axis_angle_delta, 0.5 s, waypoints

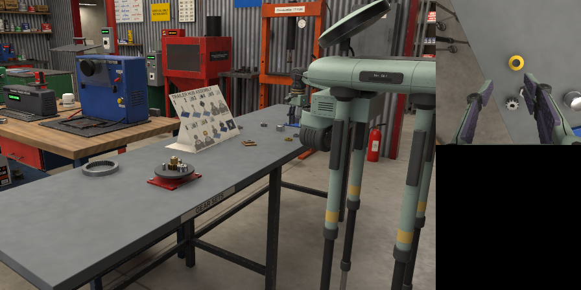R 502 -404 939, 0 1 -100, 95 -32 0, 54. Base. Camera -277 1337 1379, 57 -77 -29, -81 -59 0

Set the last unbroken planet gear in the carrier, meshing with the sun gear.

position: -1.9 -9.3 -2.3; rotation: -0.05 0.01 -1.00 5.9
base: 0.0 0.0 0.0
